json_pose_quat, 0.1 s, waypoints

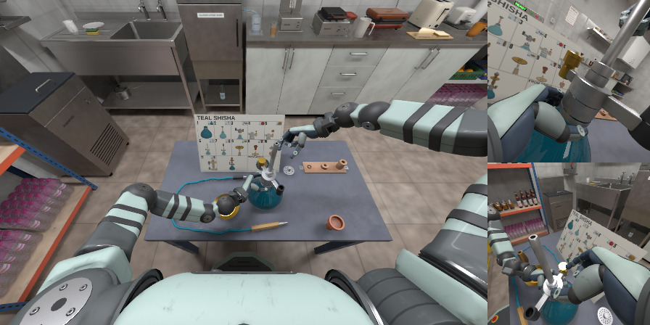R 474 -144 1026, -55 47 -69, 77 60 -20, 27, tips 12 12 104, 13 67 105, 5 37 62, -8 34 55. L 452 -98 847, 9 -97 -22, -100 -9 0, 50, tips 13 -10 104, 18 -70 105, 4 -75 105, -10 -84 102. Base. Head 0 55. Camera 126 -1 1459, 57 0 -82, 0 -100 0
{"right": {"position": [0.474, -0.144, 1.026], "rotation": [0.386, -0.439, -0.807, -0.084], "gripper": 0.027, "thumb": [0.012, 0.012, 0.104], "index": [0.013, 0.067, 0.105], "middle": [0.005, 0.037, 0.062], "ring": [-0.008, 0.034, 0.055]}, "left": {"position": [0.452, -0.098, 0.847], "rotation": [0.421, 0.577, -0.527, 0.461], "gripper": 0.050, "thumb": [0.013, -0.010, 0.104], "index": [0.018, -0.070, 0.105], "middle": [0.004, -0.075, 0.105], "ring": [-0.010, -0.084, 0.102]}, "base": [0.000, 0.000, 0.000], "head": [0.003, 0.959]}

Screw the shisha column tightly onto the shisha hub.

{"right": {"position": [0.477, -0.141, 1.013], "rotation": [0.400, -0.397, -0.821, -0.089]}, "left": {"position": [0.453, -0.097, 0.847], "rotation": [0.419, 0.574, -0.533, 0.459], "gripper": 0.035, "thumb": [0.011, -0.038, 0.098], "index": [0.019, -0.055, 0.103], "middle": [0.004, -0.066, 0.104], "ring": [-0.012, -0.078, 0.103]}}
